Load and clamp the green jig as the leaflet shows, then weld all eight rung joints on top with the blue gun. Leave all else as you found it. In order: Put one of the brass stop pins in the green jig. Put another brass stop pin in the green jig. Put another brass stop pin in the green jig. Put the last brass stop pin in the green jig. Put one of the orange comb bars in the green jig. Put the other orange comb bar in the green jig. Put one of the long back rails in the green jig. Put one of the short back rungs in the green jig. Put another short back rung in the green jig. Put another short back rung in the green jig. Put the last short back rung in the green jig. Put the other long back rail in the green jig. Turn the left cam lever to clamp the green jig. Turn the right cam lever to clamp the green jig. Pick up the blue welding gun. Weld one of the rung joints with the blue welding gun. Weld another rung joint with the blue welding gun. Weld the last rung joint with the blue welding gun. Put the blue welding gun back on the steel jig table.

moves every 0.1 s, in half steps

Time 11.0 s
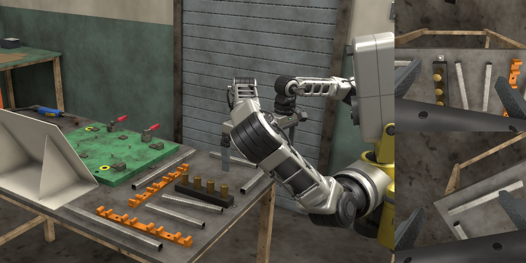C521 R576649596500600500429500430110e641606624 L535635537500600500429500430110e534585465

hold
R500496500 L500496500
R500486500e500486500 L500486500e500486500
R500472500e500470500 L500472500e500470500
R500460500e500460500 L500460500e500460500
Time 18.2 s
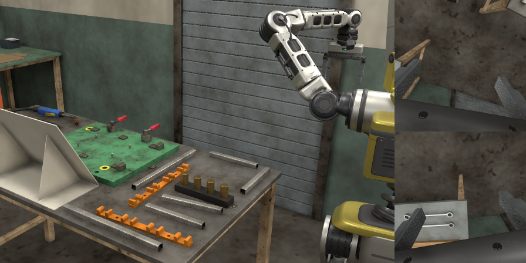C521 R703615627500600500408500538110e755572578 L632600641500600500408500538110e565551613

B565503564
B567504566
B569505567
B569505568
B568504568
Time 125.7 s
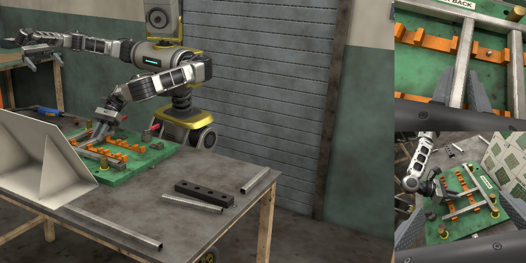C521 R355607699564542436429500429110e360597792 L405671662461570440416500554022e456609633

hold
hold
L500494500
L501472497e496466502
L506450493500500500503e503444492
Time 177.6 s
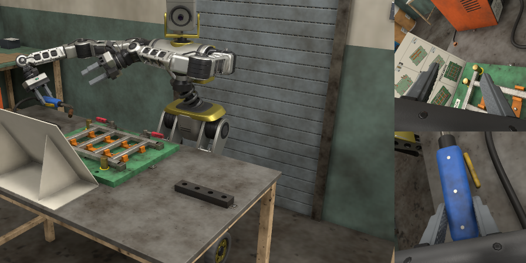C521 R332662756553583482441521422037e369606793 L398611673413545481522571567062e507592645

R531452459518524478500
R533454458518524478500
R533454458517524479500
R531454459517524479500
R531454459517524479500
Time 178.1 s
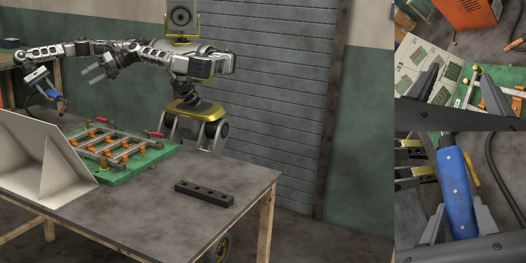C521 R339651746563576483432544441037e368604790 L398611673413545481522571567062e507592645

R533456458518524478500
R531456459518524478500e496488486
R531458457517524479500
R531460457517524481500
R531462459517524481500
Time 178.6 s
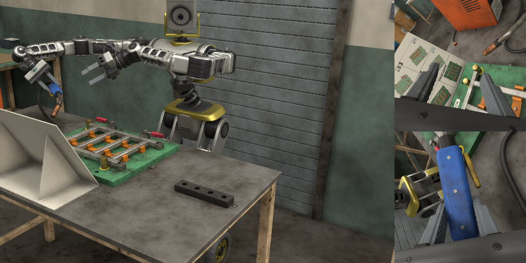C521 R349639733572566480431567471037e367602787 L398611673413545481522571567062e507591645

R531460457517524479500
R531462457517524479500
R529462458517524479500
R529464458517524479500
R531464457517524481500
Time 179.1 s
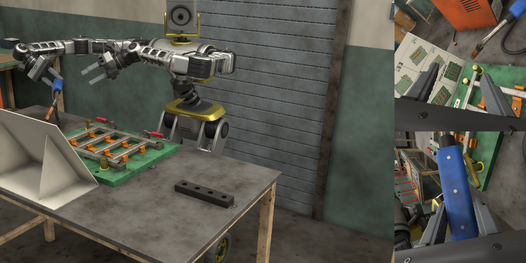C521 R357630721578556473442581500037e367601785 L398611673413545481522571567062e507591645

R531466457517524481500
R529466458517524479500
R528466456517524479500
R528468456517526481500
R529468458517526481500
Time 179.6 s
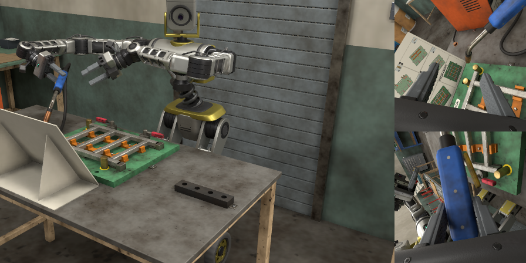C521 R364622710580548465459587526037e367600785 L398611673413545481522571567062e507591645

R529468458517524479500e502490499
R528470456517524479500
R528470456517524481500
R527470459517524481500
R526470457517526481500
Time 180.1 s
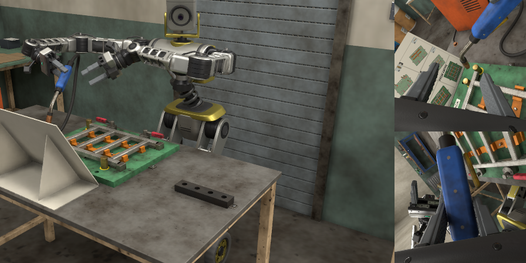C521 R373614697579541453486585551037e367598784 L398611673413545481522571567062e507592645

R526472457517526481500
R527472459517524479500
R526472457517524479500
R526472457517524481500
R523474465515520484500
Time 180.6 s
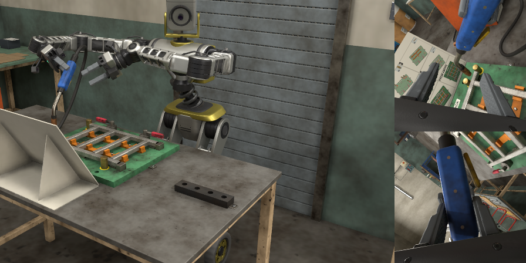C521 R379608686574537443512575565037e366597783 L398611673413545481522571567062e507592645

R519480474512516488500
R508488485506510493500
R503494496
hold
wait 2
R500496500499500498500
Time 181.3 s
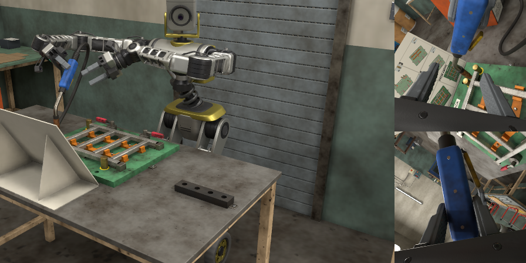C521 R382606682571536440522571568037e366596783 L398611673413545481522571567062e507592645

L503498501
L504498503
hold
hold
hold
R499502503 L478506506
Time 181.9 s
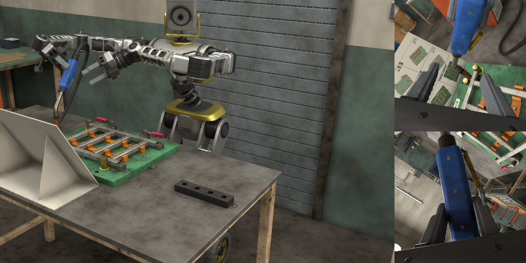C521 R382606682572536440522570568037e366596783 L398611673413545481522571567062e507591645

R500506504497500499500 L454514511497500499500
R498508505 L437522516
R497506504 L431522517498498501500
R499506503498502501500 L437522512
R500506504 L450520506
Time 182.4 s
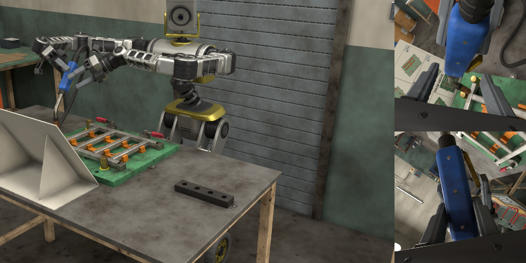C521 R381608683571535439522571567037e367597784 L382617677413545479522571567062e492595652

R502506504 L460516499
R501506502 L468514497
R498506501 L483514497
R499504503 L495510498500500500480
R501504502 L502506499
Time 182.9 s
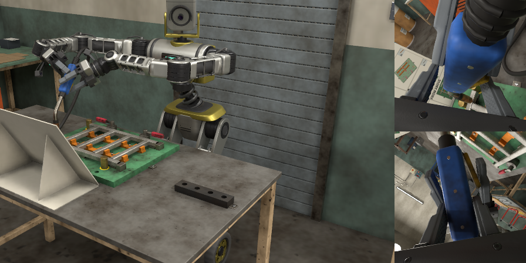C521 R381611683571535439522571567037e367598785 L375621676413545479521571567061e487598656

L503504501
R502500499 L502502499
L504500498
R504498498 L504500498
hold
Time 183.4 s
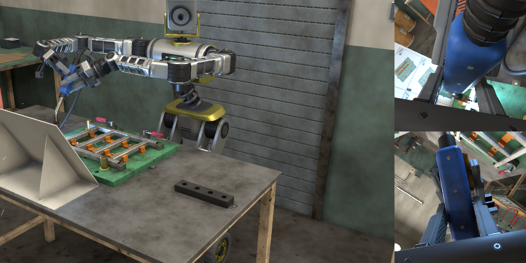C521 R382612683571535439522571567037e367598785 L375621676413545479522571567044e488598656

L504500498
R503496501
R504496498 L504498498
hold
R502496499 L504498498
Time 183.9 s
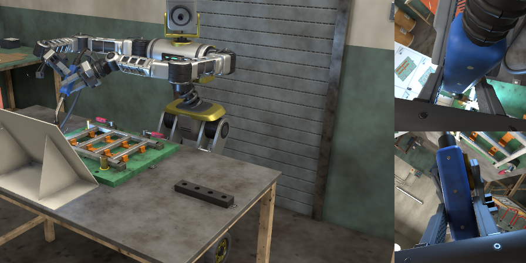C521 R382612683571535439522571567037e367598784 L376622676413545479522571567044e488598655

R503496501
R502498499 L504498498
R504498498
L503500496
hold
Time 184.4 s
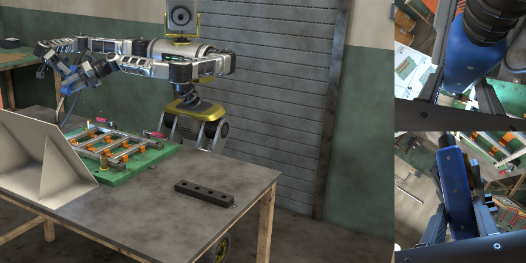C521 R383612682571535439522571566037e367598784 L376622675413545479522571567044e489598655

R503496501 L504498498
R504496500
L504498498
R502498499
R502498499 L504500498
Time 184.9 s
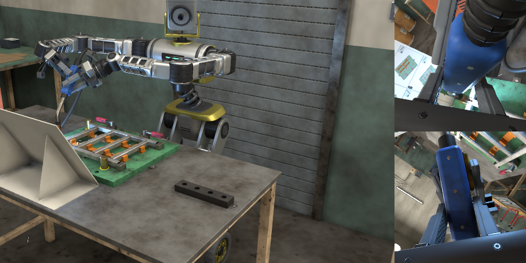C521 R383612682571535439522571566037e366598784 L377621675413545479522571567044e490598654

R504498498 L504500498
hold
R503496501 L502498499
R503496501 L504498498
R504496498
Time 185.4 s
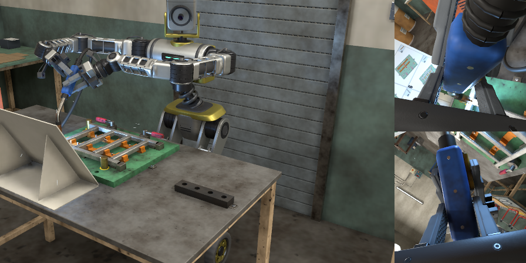C521 R384612682571535439522571567037e366598784 L378622675413545480522571567044e490598654

L503498496
R502498499
R503498501 L504500498
R504498500
L504498498
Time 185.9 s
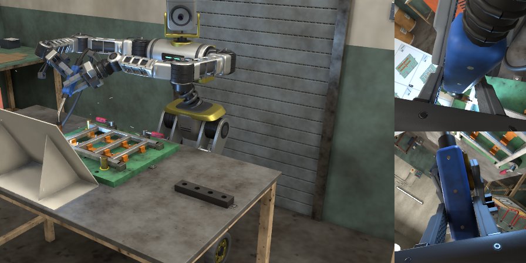C521 R385612681571535439522571566037e366598784 L378622674413545479522571567044e491598653

R502496499
R502496499 L504498498
hold
R502498499 L504500498
R502498499
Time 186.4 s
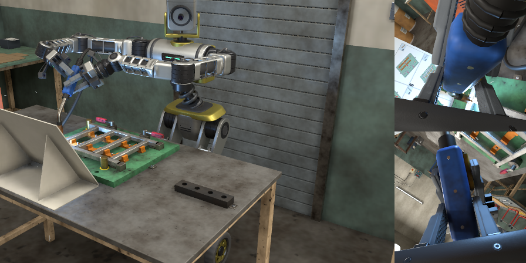C521 R385612681571535439522571566037e366598783 L379621674413545479522571567044e491598653

R504498498 L504500498
L504498498
R503496501
R503496501 L502498499500500500518
L504498498
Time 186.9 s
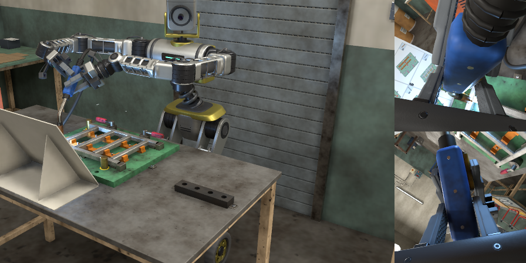C521 R386612680571535439522571566037e366598783 L379622673413546480522571567055e492598653

R504496498 L504496498
R502488499e500490496 L503492501
R504482498 L504486500e505488497
R519482489 L519486489e519484489
R538486478 L535490477e534488479
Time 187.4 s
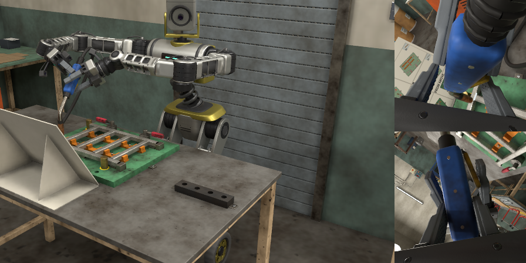C521 R387610680571535439522571567037e366596782 L381619673413545479522571567062e494596651

R549492468 L549498468
R553498466 L553500466
R543502473 L543504473
R529502482 L529506482
R514500493 L515504491
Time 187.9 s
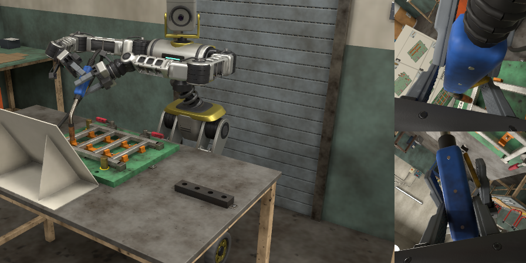C521 R399610671571535439522571567037e366595777 L393619664413545479522571567062e506597645

R505498497
hold
hold
R501500502 L502504504501500502500
R501504502 L502508504501502502480
